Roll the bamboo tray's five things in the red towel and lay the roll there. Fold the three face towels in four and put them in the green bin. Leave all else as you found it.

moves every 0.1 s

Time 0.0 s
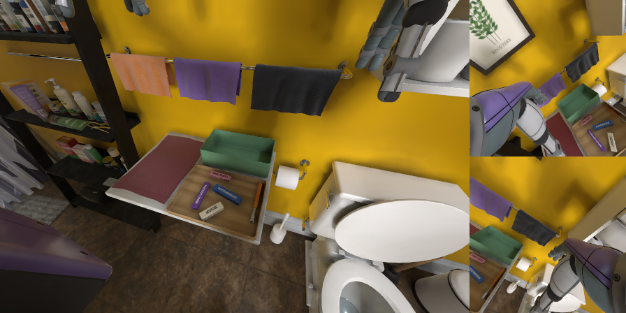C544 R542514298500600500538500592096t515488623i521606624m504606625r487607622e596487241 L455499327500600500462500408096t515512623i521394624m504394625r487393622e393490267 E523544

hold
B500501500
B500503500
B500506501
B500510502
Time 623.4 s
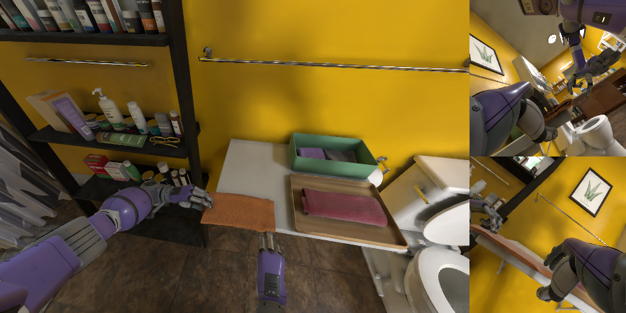C544 R522629286511570571510428569044t515517624i524577626m506576625r490540566e588596233 L476633320583554487447584508032t515477624i524430625m507430625r490460566e419587273 E509545

L506502499e506504499
L505501499e504503498
L504501500e503503498
Le502503498
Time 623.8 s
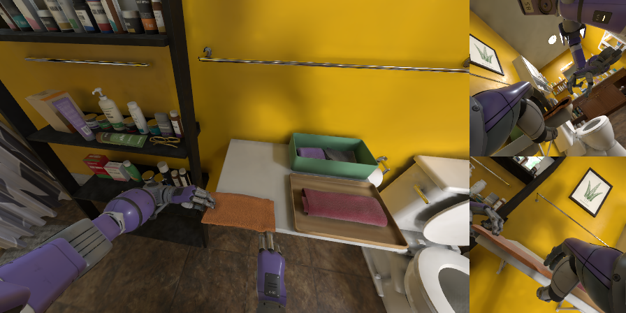C544 R522629286511570571510428569044t515517624i524577626m506576625r490540566e588596233 L478634320584553487447585508032t515477624i524430625m507430625r490460566e421589272 E509545

hold
L501500500
hold
hold
L500500500t500497500i500502500m500502500
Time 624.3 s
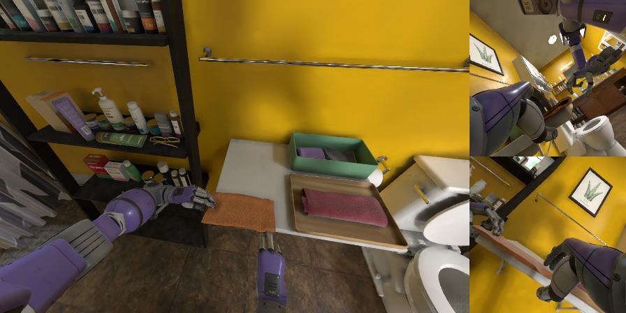C544 R522629286511569571510428569044t515517624i524577626m506576625r490540566e588596233 L478634320584553487447585508032t515477624i524430625m507430625r490460566e421589272 E509545

L499499500t500495500i500504500m500505500
L499498500t500495500
L499497500t500495500i500504500m500505500
L499497500t500496500i500505500m500505500
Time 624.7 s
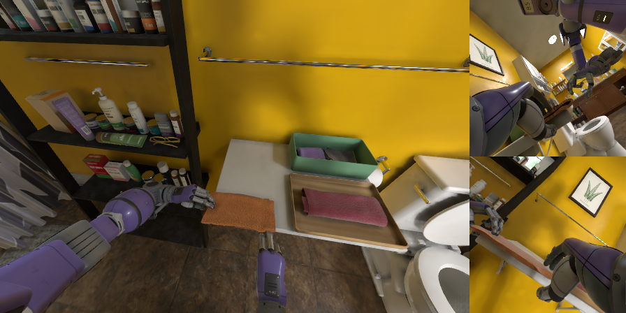C544 R522629286511569571510428569044t515517624i524577626m506576625r490540566e588596233 L478633320584553487447585508021t515471624i524434625m507434625r490460566e420589271 E509545

L499497500t500496500m500505500
L499497500t500496500i500505500m500506500
L499497500t500496500i500505500m500506500
L499497500t500496500i500505500m500506500
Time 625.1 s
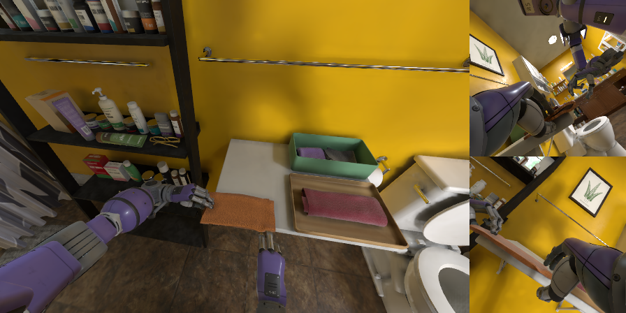C544 R522629286511569571510428569044t515517624i524577626m506576625r490540566e588596233 L477631320584553487447585508011t515466624i524439626m507441626r490460566e419589271 E509545

L499497500t500496500i500505500m500506499
Lt500495500i500506500m500507499
L500499500t500495500i500506500m500507499
Lt500494499i499507499m499507499
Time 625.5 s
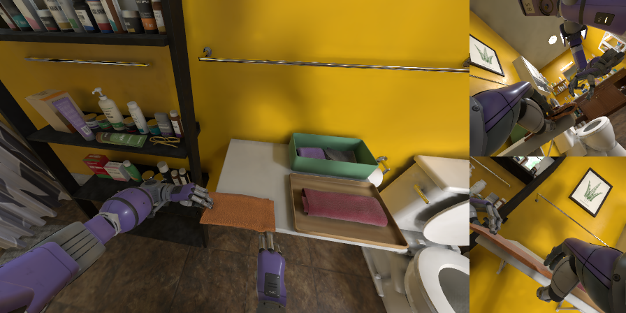C544 R522629286511569571510428569044t515517624i524577626m506576625r490540566e588596233 L477631320584553487447585508005t515464625i525444627m507445627r490460566e418589270 E509545

L500500500t500496500i499508499m499508499
Lt500497499m499503498
Lt500489497i498507498m499507497r500500499
Lt501482495i498509497m499510495r500500497
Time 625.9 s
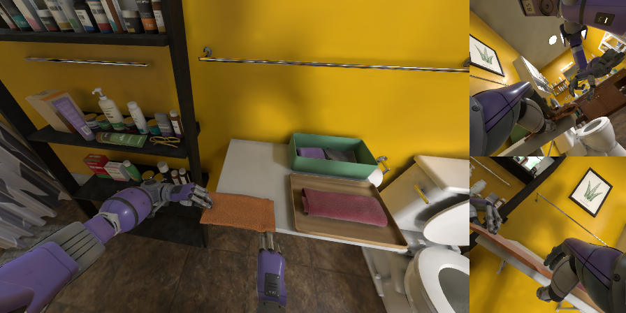C544 R522629286511569571510428569044t515517624i524577626m506576625r490540566e588596233 L477630320584553487447585508004t515465626i524446627m506446627r490460566e418589270 E509545

Lt501478493i497511496m499512495
Lm499512494r500500497
Lt501485496i498508497m499509496r500500497
Lt500487496m499508496r500500497
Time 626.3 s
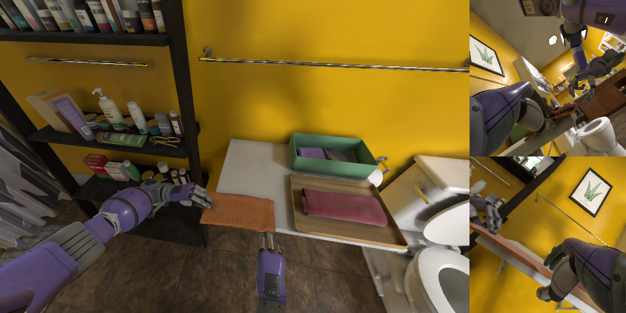C544 R522629286511569571510428569044t515517624i524577626m506576625r490540566e588596233 L477630320584553487448585508002t515463626i525446627m507446628r490459562e418589270 E509545

Lr500499498
L500501500i498508497
L501500500
L501498500500500501500
L502494500501500503500
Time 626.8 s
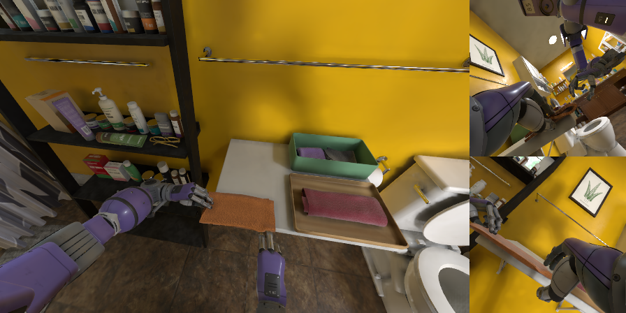C544 R522629286511570571510428569044t515517624i524577626m506576625r490540566e588596233 L477630320584553487447585508002t515463626i525446627m506446627r490459560e418589270 E509545

L503490500501500505500t501486495i497508497m499509495
L505484499501500506500t501484495i497509497m499510495r500500499
L507479499501500508500t501483495
L510476499502500510500t502482494m500510495r500499498
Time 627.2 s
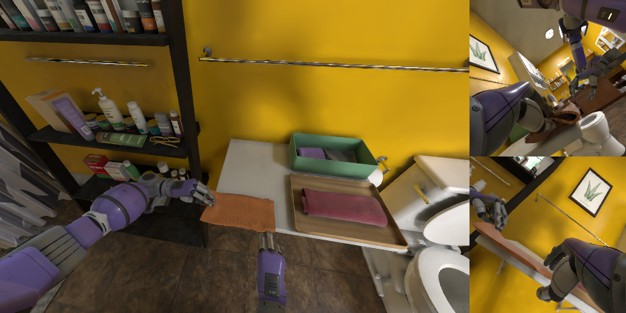C544 R522629286511569571510428569044t515517624i524577626m506576625r490540566e588596233 L479624319578561488439579509002t515464626i525446626m506446627r490459559e411586267 E509545

L513475498502500511500t502481494i497510497m500511495
L517475497502500512500t502480493i497511496r500499498e481482501
L520476497502500512500e485481506
L523477497502500513500t501479493m498511495r500499498
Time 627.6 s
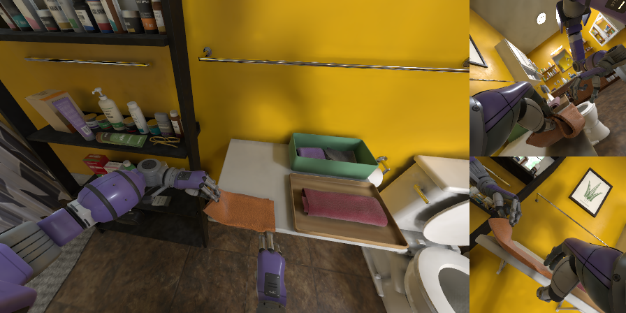C544 R522629286511569571510428569044t515517624i524577626m506576625r490540566e588596233 L485614319566574490426567511001t515464626i525447626m507447627r490457557e403579267 E509545

L526480497502500513500
L528484496502500514500
L530487496503500514500
L531491496503500514500
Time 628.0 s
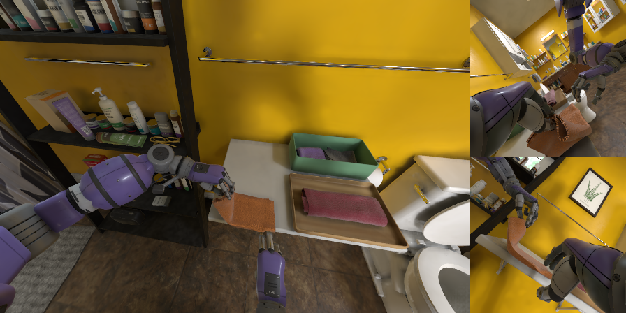C544 R522629286511569571510428569044t515517624i524577626m506576625r490540566e588596233 L497608317549587492414550513001t515464626i525448626m506448627r490457556e403573274 E509545

L532496496502500513500
L532500496502500513500
L531504496502499513500
L529508496502499512500e524495522
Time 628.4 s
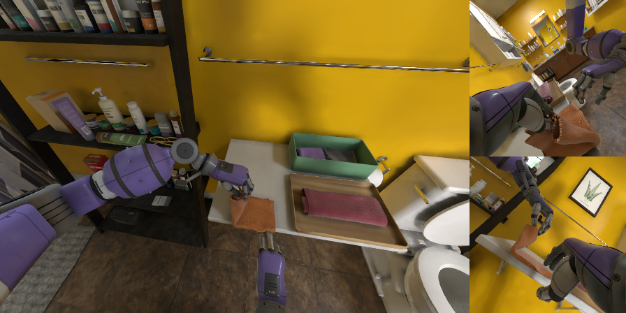C544 R522629286511569571510428569044t515517624i524577626m506576625r490540566e588596233 L509608316531595495406532514001t515464626i525448626m506448627r490457556e411571283 E509545

L527511496502500511500
L526513497502500511500
L523514497502500510500
L520514497502500509500
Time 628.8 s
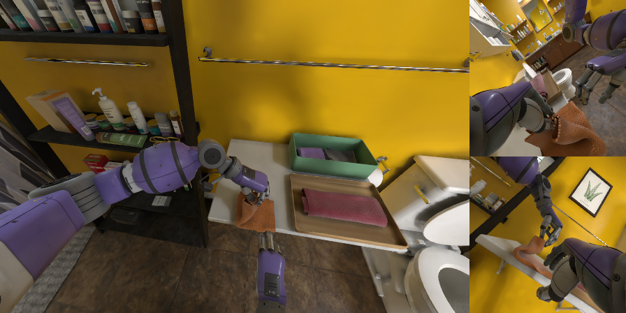C544 R522629286511569571510428569044t515517624i524577626m506576625r490540566e588596233 L520614314516599498402516515001t515464626i525448626m506448627r490457556e422571291 E509545

L518515497501500509500
L516514498501500508500
L515513498502500508500
L513512498502500508500
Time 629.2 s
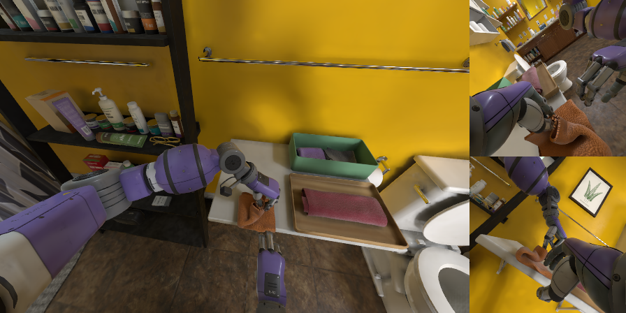C544 R522629286511570571510428569044t515517624i524577626m506576625r490540566e588596233 L526620314503600499401503515001t515464626i525448626m506448627r490457556e432572294 E509545

L512512498501500508500
L510510499501500509500
L509508498502500509500
L507506499502500508500
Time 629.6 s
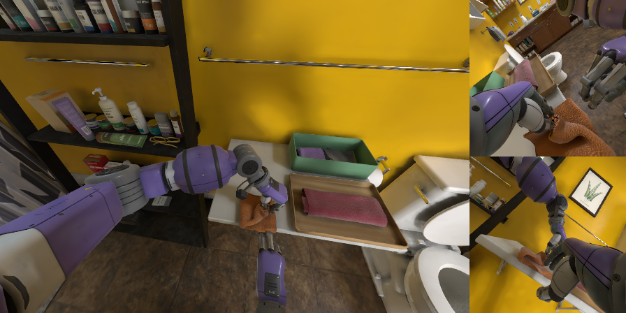C544 R522629286511570571510428569044t515517624i524577626m506576625r490540566e588596233 L530624313491600501402491515001t515464626i525448626m506448627r490457556e441571297 E509545

L504505499501500507500
L503503500501500505500
L502503499501500503500
hold
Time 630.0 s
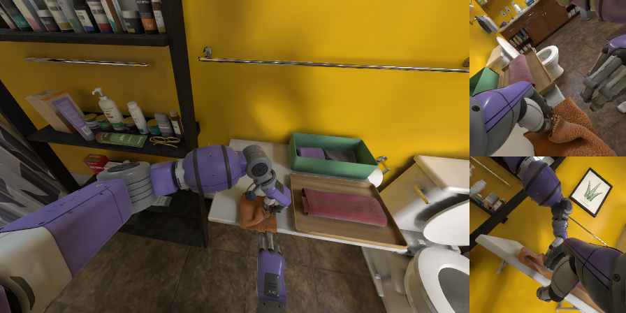C544 R522629286511569571510428569044t515517624i524577626m506576625r490540566e588596233 L531626313483599502403483514001t515464626i525448626m506448627r490457556e446570298 E509545

hold
hold
L501500500t502481494i498507497m499508495r500501501
Lt501493497i499497499m500498497r500502504
L502500499500500501500t500507498i500487500m500487498r500501505
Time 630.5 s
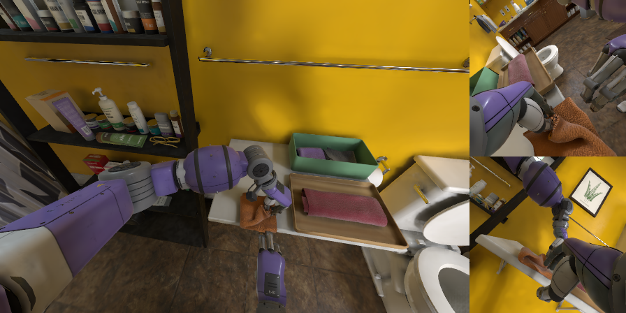C544 R522629286511569571510428569044t515517624i524577626m506576625r490540566e588596233 L531626313483598503403482514002t515464626i525448626m506447627r490457556e446570298 E509545

L503500499t500512498i499484499m500485498r500502507
L503500499t500514499i499486499m500487499r500502507
L502500499500500501500t500508500i499493500m500494500r500501505
L502500498i500498500
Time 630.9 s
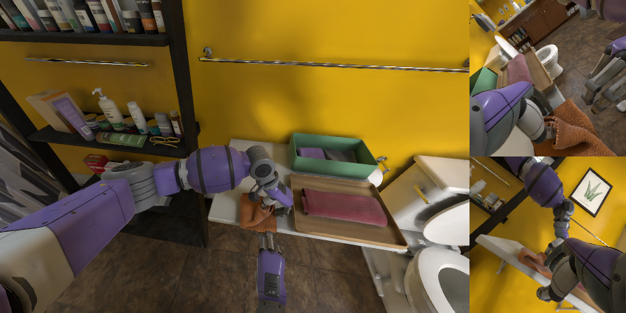C544 R522629286511569571510428569044t515517624i524577626m506576625r490540566e588596233 L532626312481598503403481515031t515476624i523430625m506430625r490460566e447570298 E509545

L503499499t500500501i500501500
L503499499m500501500
L503499499500500501500
L503500499
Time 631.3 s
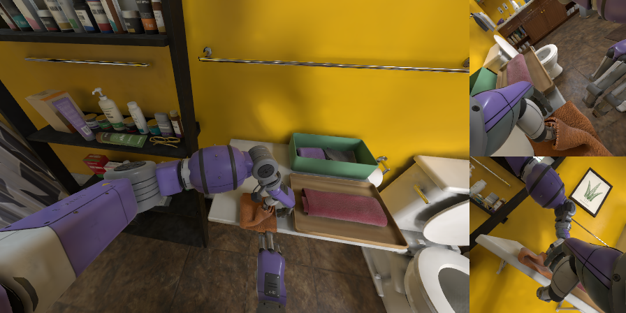C544 R522629286511569571510428569044t515517624i524577626m506576625r490540566e588596233 L533625312480598503403480515030t515476625i524431625m506431625r490460566e449570298 E509545

L503500499
hold
L501500499500500501500
hold
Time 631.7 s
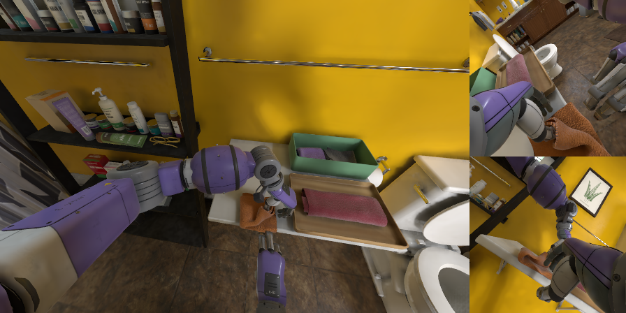C544 R522629286511569571510428569044t515517624i524577626m506576625r490540566e588596233 L534625311480598503403479515030t515476625i524431625m506431625r490460566e450570298 E509545

hold
hold
L500500499
L500499497
L500499495
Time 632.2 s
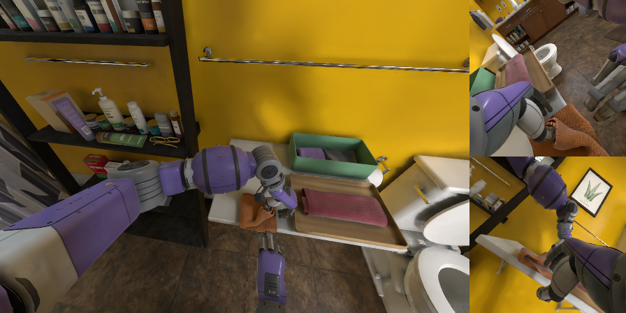C544 R522629286511570571510428569044t515517624i524577626m506576625r490540566e588596233 L535625311479598503403479515030t515476625i524431625m506431625r490460566e450570298 E509545

L501500494
L501500493
L501499491
L501499491
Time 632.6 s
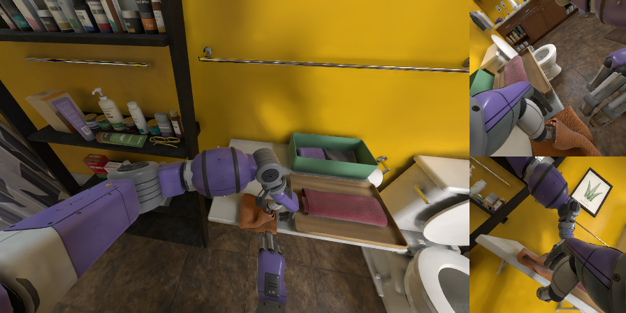C544 R522629286511569571510428569044t515517624i524577626m506576625r490540566e588596233 L535625308479598503403479515030t515476625i524431625m506431625r490460566e450571298 E509545

L502499492
L503499492
L503499491
L504498491e502498501
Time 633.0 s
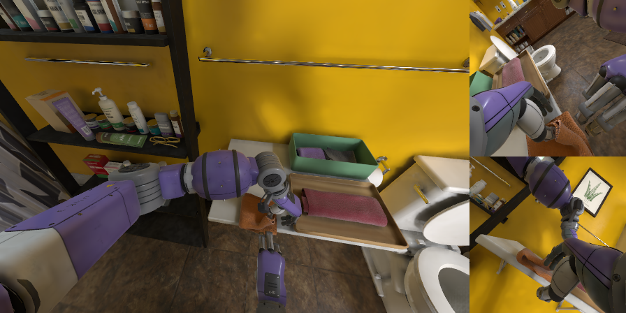C544 R522629286511570571510428569044t515517624i524577626m506576625r490540566e588596233 L536625304479598503403479515030t515476625i524431625m506431625r490460566e450571298 E509545

L504498492
L504496494
L503494495500500499500
L503491497
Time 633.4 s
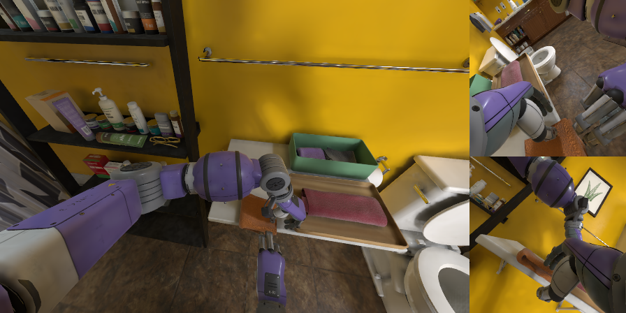C544 R522629286511569571510428569044t515517624i524577626m506576625r490540566e588596233 L537623301480598503403479515030t515476625i524431625m506431625r490460566e451571298 E509545

L502489499500500498500
L502488500
L501488501500500498500
L501491501
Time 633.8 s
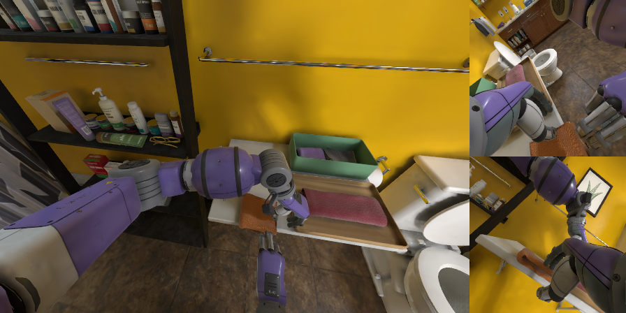C544 R522629286511570571510428569044t515517624i524577626m506576625r490540566e588596233 L538619301482598503403481515030t515476625i524431625m506431625r490460566e450569299 E509545

L500495501
L500498500
L500499500
hold
hold
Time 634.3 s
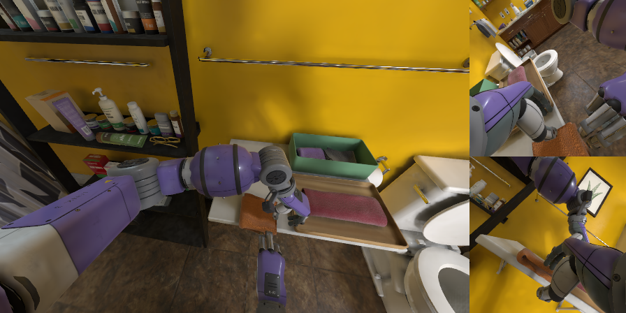C544 R522629286511569571510428569044t515517624i524577626m506576625r490540566e588596233 L538617301483598503403482515030t515476625i524431625m506431625r490460566e450569299 E509545

L498498501500499499500t500502499i500497500m500497500
L496496503
L492492507499497499500t500502500
L489488510499496498500
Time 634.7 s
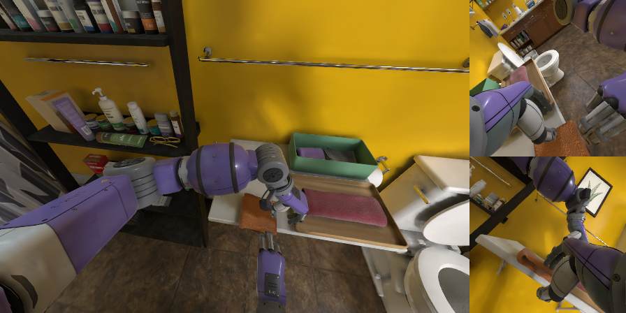C544 R522629286511569571510428569044t515517624i524577626m506576625r490540566e588596233 L537616302483599503402483513034t514478624i524428625m506428625r490460566e448568299 E509545

L485485512500495497500
L482482514500494496500
L481481516500493496500
L481482516500493496500
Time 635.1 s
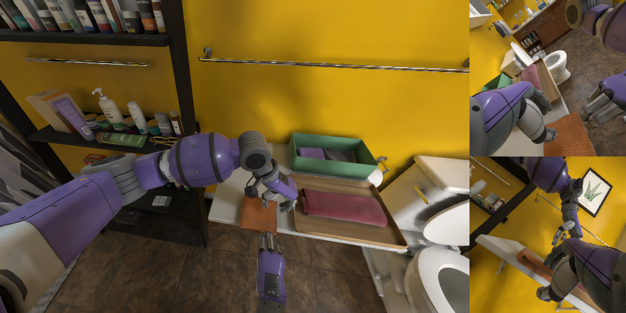C544 R522629286511569571510428569044t515517624i524577626m506576625r490540566e588596233 L530608308489599501401489504035t514478625i524428625m506428625r490460566e439566299 E509545

L478483516500492496500
L476486515499490496500
L472490515500487496500
L470493515500486496500e467494490
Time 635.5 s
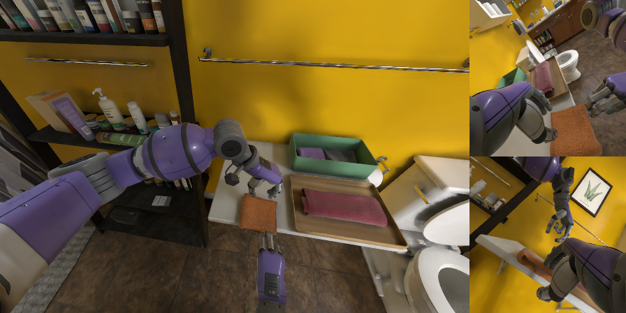C544 R522629286511569571510428569044t515517624i524577626m506576625r490540566e588596233 L520602315495600500401495489035t514478625i524428625m506428625r490460566e427564297 E509545

L469495515501485496500
L467495515501483496500
L467496514501483496500
L467497515501483496500
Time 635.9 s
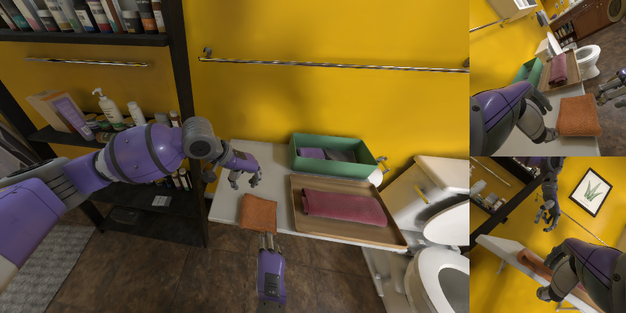C544 R522629286511570571510428569044t515517624i524577626m506576625r490540566e588596233 L508600320501600500405501469035t514478625i524428625m506428625r490460566e413562290 E509545

L468497515502483496500
L469497514502483496500
L472497512503483496500
L476497511504483495500
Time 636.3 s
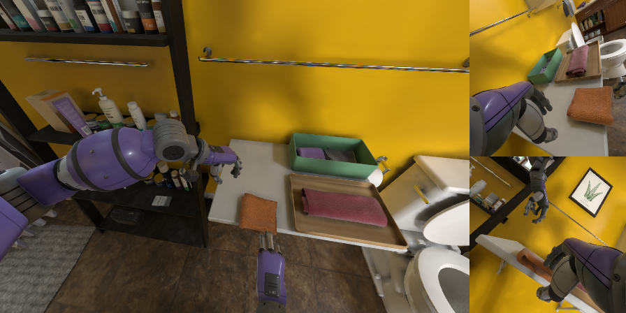C544 R522629286511569571510428569044t515517624i524577626m506576625r490540566e588596233 L494598327507600505418508444035t514478625i524428625m506428625r490460566e402561282 E509545

L481497509504483494500
L484497508505483494500
L487497507506483494500
L488497507507483495500
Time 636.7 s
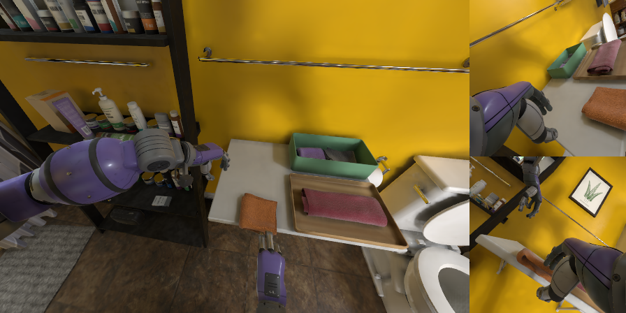C544 R522629286511569571510428569044t515517624i524577626m506576625r490540566e588596233 L487597331513598515435520426035t514478625i524428625m506428625r490460566e396561275 E509545

L489497506507483495500
L489497506508483495500
L489497506508483496500e498509490
L489498506508483496500e501510493
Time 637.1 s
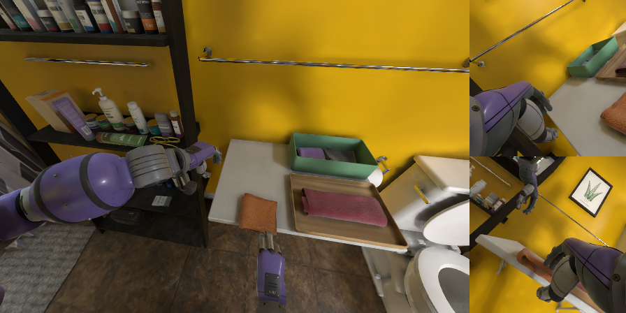C544 R522629286511569571510428569044t515517624i524577626m506576625r490540566e588596233 L482595334515595529457532416035t514478625i524428625m506428625r490460566e395565270 E509545

L490498506509483497500
L490498506509484498500
L491497506508485498500
L493498505506488498500
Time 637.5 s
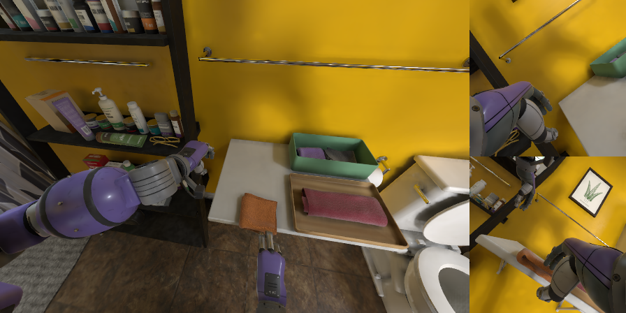C544 R522629286511570571510428569044t515517624i524577626m506576625r490540566e588596233 L478594337511590542476543413035t514478625i524428625m506428625r490460566e397570268 E509545

L495499503505492499500
L497500502503495500500
L499500501501497500500
hold
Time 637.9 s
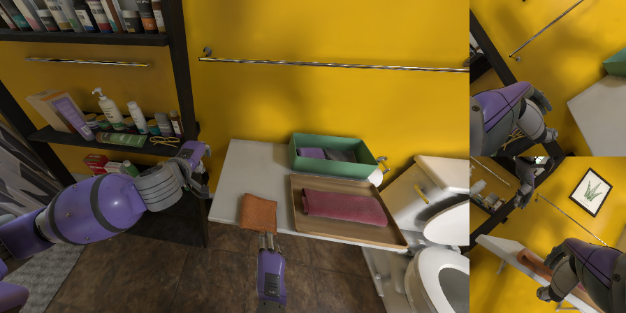C544 R522629286511569571510428569044t515517624i524577626m506576625r490540566e588596233 L476593338508588548487548413035t514478625i524428625m506428625r490460566e398573267 E509545

hold
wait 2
R499500502
R499500504501500500500
R498500506
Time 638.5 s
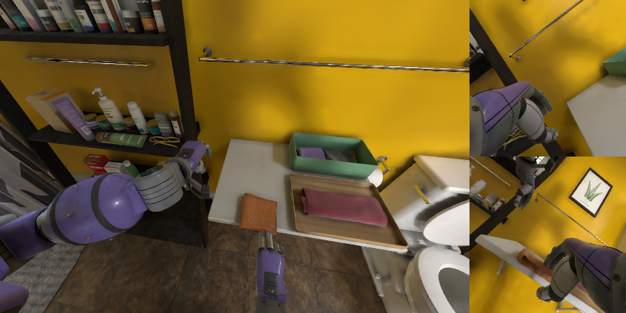C544 R522629286511569571510428569044t515517624i524577626m506576625r490540566e588596233 L476593338507588548487548413035t514478625i524428625m506428625r490460566e399573267 E509545

R497500508502500500500
R497501509502500500500
R497501510502500500500
R497501511502500500500
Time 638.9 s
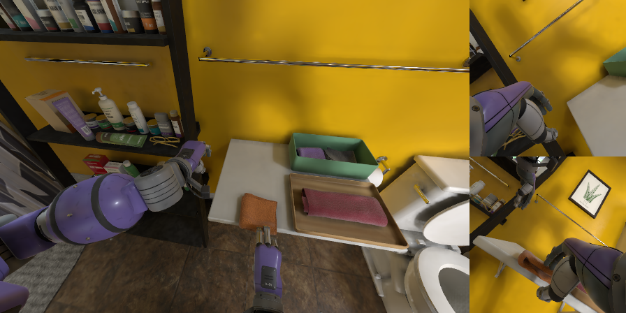C544 R521629290511567573510426566044t515517624i524577626m506576625r490540566e586596235 L476593338507588548487548413035t514478625i524428625m506428625r490460566e399573267 E509545

R497501511502500499500
R497500510502500499500
R497500509
R498501509501500500500e497499508
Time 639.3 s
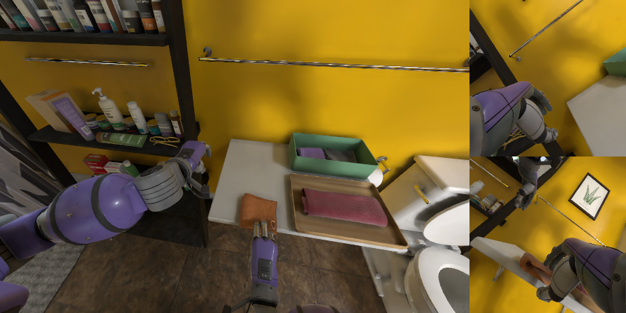C544 R520629295512565575509424564044t515517624i524577626m506576625r490540566e584597237 L476593338507588548487548413035t514478625i524428625m506428625r490460566e399573267 E509545

R499502508
R500502507501500500500
R500501506
R500501505
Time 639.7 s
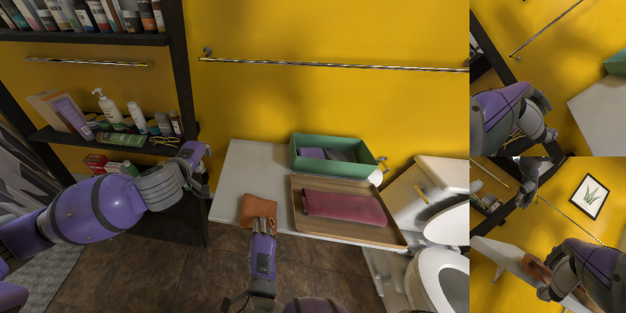C544 R519630298512564576510423563044t515517624i524577626m506576625r490540566e584597239 L476593338507588548487548413035t514478625i524428625m506428625r490460566e399573267 E509545

R500501503
hold
hold
R500501500
hold
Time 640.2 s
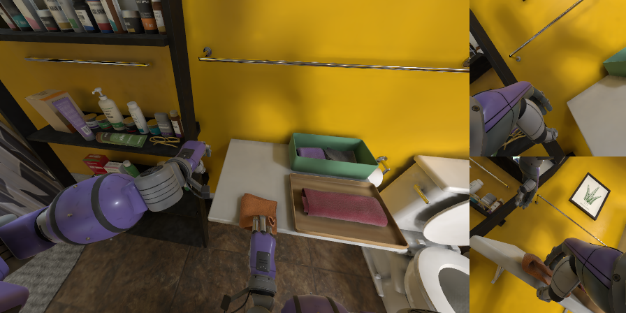C544 R519630299512564576509423563044t515517624i524577626m506576625r490540566e583597239 L476593338507588548487548413035t514478625i524428625m506428625r490460566e399573267 E509545

hold
Rt500504500i500497500m500498500
R500500501t500506500i500495500m500495500
Ri500494500
Rt500505500i500494500m500495500
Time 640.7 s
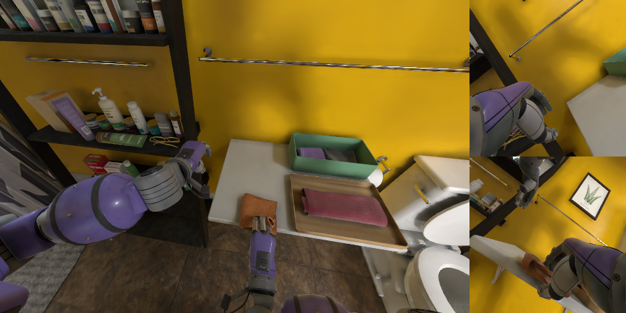C544 R519630299512564576510423563035t515522624i524573626m506572625r490540566e583597239 L476593338507588548487548413035t514478625i524428625m506428625r490460566e399573267 E509545

Rt500504500i500494500m500495500
Rt500504500i500494500m500495500
Rt500504500i500494500m500495500
Rt500504500i500493500m500495500
